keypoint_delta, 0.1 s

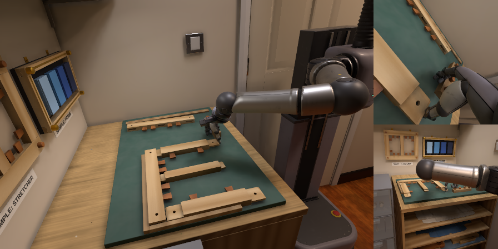R 67 423 685, 0 100 0, -28 0 96, 62, tips 2 3 103, 20 77 105, 4 79 104, -8 33 55. Base. Camera 449, -4 46 88, 100 8 0

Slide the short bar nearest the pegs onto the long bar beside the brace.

R492520501495496507514505458t512511500i500494501m501492501r500500499 B500500500
